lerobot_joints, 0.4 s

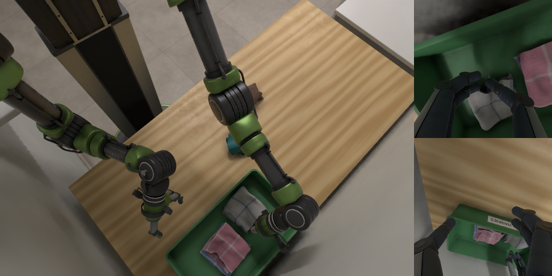R joints -28 -6 119 -48 -95 -99, 467 -129 915, 27 -1 -96, -46 87 -14, 100, tips 0 -58 146, 12 58 146, -12 58 146. L joints -5 38 49 36 -91 77, 681 111 838, 8 5 -100, -28 -96 -7, 7, tips 0 13 145, 12 -12 146, -12 -11 146. Torso joints 651. Base. Camera 561 -53 1750, -26 20 -94, 60 80 1
{"right_j1.pos": -28.2, "right_j2.pos": -5.6, "right_j3.pos": 119.5, "right_j4.pos": -48.1, "right_j5.pos": -95.4, "right_j6.pos": -98.6, "right_grip.pos": 79, "right_thumb_x.pos": 0.0, "right_thumb_y.pos": -58.5, "right_thumb_z.pos": 145.8, "right_index_x.pos": 11.5, "right_index_y.pos": 58.3, "right_index_z.pos": 146.4, "right_middle_x.pos": -11.5, "right_middle_y.pos": 58.4, "right_middle_z.pos": 146.3, "left_j1.pos": -5.0, "left_j2.pos": 38.4, "left_j3.pos": 48.6, "left_j4.pos": 36.0, "left_j5.pos": -91.1, "left_j6.pos": 76.8, "left_grip.pos": 6, "left_thumb_x.pos": 0.0, "left_thumb_y.pos": 12.9, "left_thumb_z.pos": 144.6, "left_index_x.pos": 11.5, "left_index_y.pos": -11.7, "left_index_z.pos": 146.2, "left_middle_x.pos": -11.5, "left_middle_y.pos": -11.5, "left_middle_z.pos": 146.1, "t1.pos": 651.3, "forward.pos": 0.0, "left.pos": 0.0, "turn_left.pos": 0.0}

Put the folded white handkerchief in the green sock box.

{"right_j1.pos": -28.1, "right_j2.pos": -5.6, "right_j3.pos": 119.5, "right_j4.pos": -48.1, "right_j5.pos": -95.4, "right_j6.pos": -98.6, "right_grip.pos": 79, "right_thumb_x.pos": 0.0, "right_thumb_y.pos": -58.7, "right_thumb_z.pos": 145.8, "right_index_x.pos": 11.5, "right_index_y.pos": 57.9, "right_index_z.pos": 146.5, "right_middle_x.pos": -11.5, "right_middle_y.pos": 58.9, "right_middle_z.pos": 146.7, "left_j1.pos": -5.4, "left_j2.pos": 40.0, "left_j3.pos": 42.8, "left_j4.pos": 37.3, "left_j5.pos": -87.7, "left_j6.pos": 74.7, "left_grip.pos": 9, "left_thumb_x.pos": 0.0, "left_thumb_y.pos": 15.1, "left_thumb_z.pos": 145.6, "left_index_x.pos": 11.5, "left_index_y.pos": -13.7, "left_index_z.pos": 147.2, "left_middle_x.pos": -11.5, "left_middle_y.pos": -13.6, "left_middle_z.pos": 147.1, "t1.pos": 651.3, "forward.pos": 0.0, "left.pos": -0.2, "turn_left.pos": 0.0}
